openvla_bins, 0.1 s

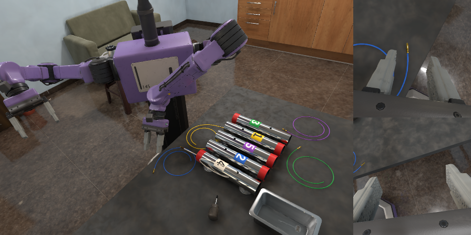R -455 30 716, 54 84 1, -77 49 -42, 94. L -96 125 867, -12 99 10, -92 -15 36, 46. Base. Camera 737, -13 -75 -65

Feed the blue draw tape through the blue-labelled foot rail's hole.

128 128 128 128 128 128 255 127 132 130 128 127 127 59 128 128 128
